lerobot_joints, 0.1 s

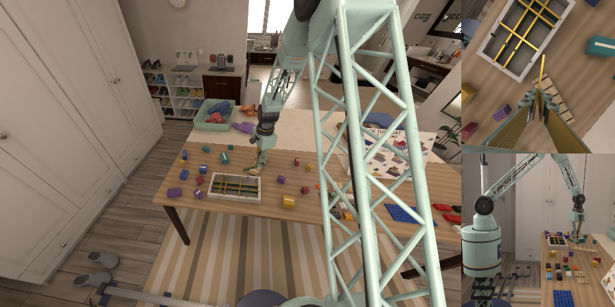R joints -11 42 110 -1 27 -106, 750 134 91, 1 -1 -100, 89 46 1, 4. Torso joints 147. Base. Camera 63 221 783, 73 10 -67, 13 -99 0
{"j1.pos": -10.7, "j2.pos": 42.3, "j3.pos": 110.0, "j4.pos": -1.0, "j5.pos": 27.1, "j6.pos": -105.8, "grip.pos": 2, "t1.pos": 147.0, "forward.pos": 0.0, "left.pos": 0.0, "turn_left.pos": 0.0}

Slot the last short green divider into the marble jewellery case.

{"j1.pos": -12.7, "j2.pos": 41.0, "j3.pos": 114.0, "j4.pos": 0.4, "j5.pos": 24.9, "j6.pos": -125.1, "grip.pos": 0, "t1.pos": 147.0, "forward.pos": 0.0, "left.pos": -0.1, "turn_left.pos": 0.0}
